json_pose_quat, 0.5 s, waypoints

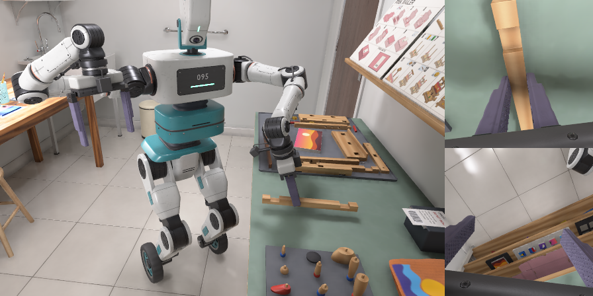R 313 -394 1024, 14 3 -99, -26 97 0, 128. L 591 96 799, 21 26 -94, -78 63 0, 23. Base. Camera 1152 -564 1379, -75 49 -44, 54 84 3
{"right": {"position": [0.313, -0.394, 1.024], "rotation": [0.070, -0.130, 0.989, 0.008], "gripper": 0.128}, "left": {"position": [0.591, 0.096, 0.799], "rotation": [0.155, -0.425, 0.889, 0.075], "gripper": 0.023}, "base": [0.000, 0.000, 0.000]}

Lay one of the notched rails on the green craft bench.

{"left": {"position": [0.591, 0.096, 0.772], "rotation": [0.149, -0.426, 0.890, 0.069], "gripper": 0.000}}
